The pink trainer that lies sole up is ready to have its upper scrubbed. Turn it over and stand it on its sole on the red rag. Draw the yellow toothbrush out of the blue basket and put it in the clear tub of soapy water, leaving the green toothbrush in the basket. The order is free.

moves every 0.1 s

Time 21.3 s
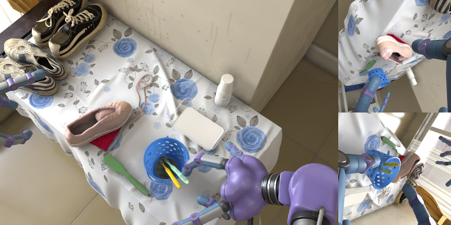C564 R513695300427564522459433561057t500456679i646500657m500532679r354500657 L402699343557579525446513583084t500552679i644500660m500449679r354500657

Rt500512500m500488500
R500500499t500512500m500494500
Rt500512500m500496500
R500500500t500512500m500498500
Rt500501499i498500502m500494498r502500502
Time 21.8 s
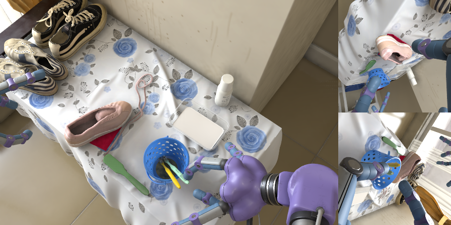C564 R513695300427565522459433562029t500475679i646500657m500523679r354500657 L402699343557579525446513583084t500552679i644500660m500449679r354500657

R499500501t500504497i494500505m500487495r506500505
R496504501500501501500t500505500i501500500m500498500r499500500
R493508501500503502500t500504500i501500499m500499499r499500499
R488512502500504503500t500505498i496500503m500496497r504500503
R485514503501504503500t500499500i501500499m500502500r499500499
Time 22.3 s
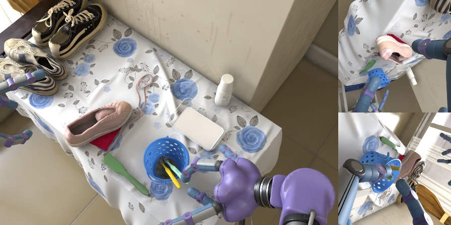C564 R509699301426562525463432563016t500480677i642500660m500515675r358500660 L402699343557579525446513583084t500552679i644500660m500449679r354500657

R485513504t500502499i499500501m500497499r501500501
R488511503500502500500t500500502i504500497m500502503r496500497
R490508503t500502502
R493506501t500502502
R497502501500500500500t500499500
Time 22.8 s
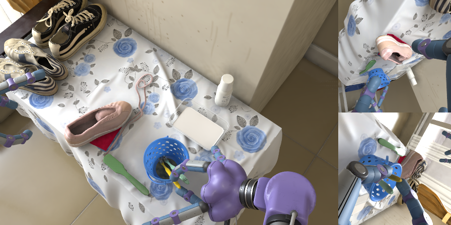C564 R504704302426562527466431564017t500481679i646500657m500517678r354500657 L402699343557579525446513583084t500552679i644500660m500449679r354500657

Rt500503498i499500501m500494498r501500501
Rt500501500i499500500m500501500r501500500
Rt500504499i499500501m500497498r501500501
Rt500502501i501500499m500498501r499500499
Rt500504501i503500497m500498502r497500497
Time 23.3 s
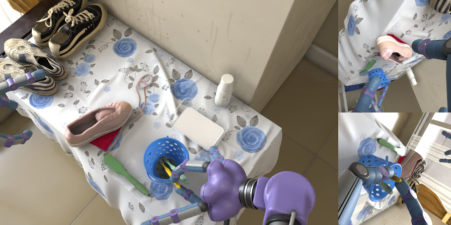C564 R504704302426562527465431564011t500484678i644500659m500514678r356500659 L402699343557579525446513583084t500552679i644500660m500449679r354500657

Rt500503501m500498502
Rt500505500m500496500
Rt500506500m500494500
Rt500505500m500494500
Rt500502498i503500497m500496497r497500497
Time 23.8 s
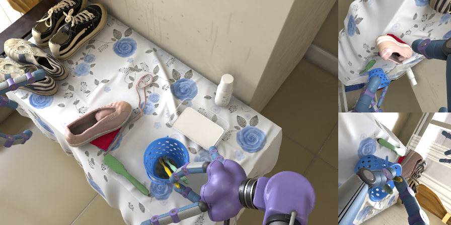C564 R504704302426562527465431564003t500489680i643500661m500511681r357500661 L402699343557579525446513583084t500552679i644500660m500449679r354500657

Rt500505496i501500499m500490493r499500499
Rt500509493i497500502m500486490r503500502
Rt500510494i494500505m500485491r506500505
Rt500510494i493500505r507500505
Ri495500504r505500504
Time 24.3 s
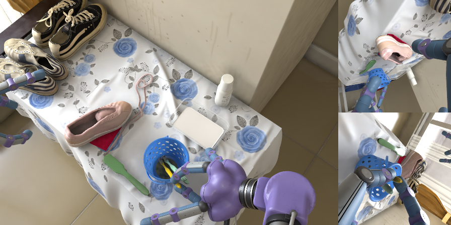C564 R504704302426562526465431564001t500489678i635500667m500510679r365500667 L402699343557579525446513583084t500552679i644500660m500449679r354500657

Ri496500503r504500503
Ri494500504r506500504
Ri497500502r503500502
R501498500
R501494499i499500501r501500501
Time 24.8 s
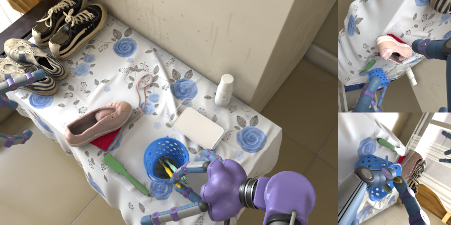C564 R504703302426562526465431564001t500489678i629500671m500510679r371500671 L402699343557579525446513583084t500552679i644500660m500449679r354500657

R502487496
R502478494
R503470493i501500499r499500499
R503465492502499499500
R505461493504497497500i501500499r499500499
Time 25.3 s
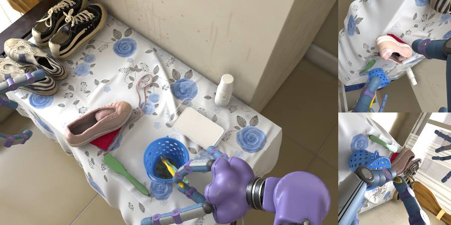C564 R505691300427562527464431563001t500489678i628500671m500510679r372500671 L402699343557578525446513583084t500552679i644500660m500449679r354500657

R506460496506496495500i497500502r503500502
R508469503509494494500
R511486511511493492500
R513499517512492491500
R512505519513492490500i500500499r500500499
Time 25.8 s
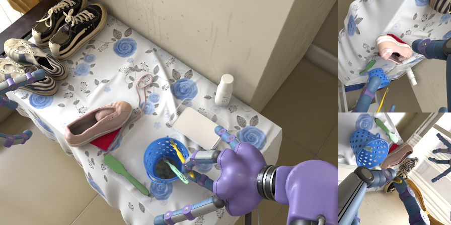C564 R511680303433568530447428545001t500489678i625500673m500510679r375500673 L402699343557579525446513583084t500552679i644500660m500449679r354500657

R512507518513492490500
R511508518513493490500i499500500r501500500
R511511518512493489500i495500503r505500503
R512516518512493489500i493500503r507500503
R513520519513494489500
